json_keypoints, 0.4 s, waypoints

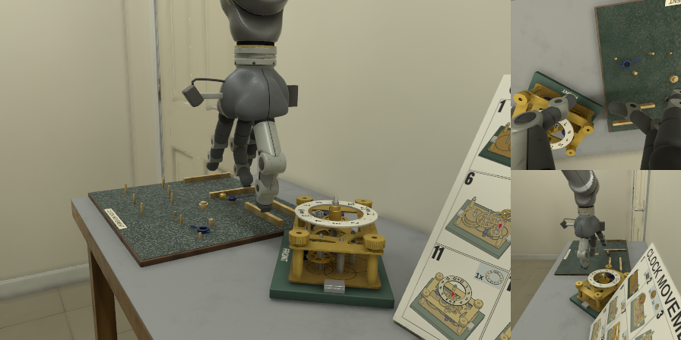R 549 111 97, -1 1 -100, 13 99 1, 54, tips 0 -47 173, 30 125 157, 0 31 161, -30 124 157. Base. Camera 267 -438 267, 45 86 -22, 89 -46 1
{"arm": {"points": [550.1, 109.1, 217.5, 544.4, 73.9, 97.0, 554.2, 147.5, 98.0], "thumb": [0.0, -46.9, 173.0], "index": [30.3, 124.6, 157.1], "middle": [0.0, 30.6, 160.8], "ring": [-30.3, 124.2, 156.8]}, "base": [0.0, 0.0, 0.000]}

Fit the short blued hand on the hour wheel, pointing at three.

{"arm": {"points": [537.5, 128.5, 210.4, 541.9, 105.8, 90.2, 530.5, 153.3, 90.7], "thumb": [0.0, -29.0, 157.8], "index": [30.3, 123.9, 157.3], "middle": [0.0, 21.1, 160.4], "ring": [-30.3, 123.9, 157.2]}, "base": [0.1, 0.0, 0.000]}
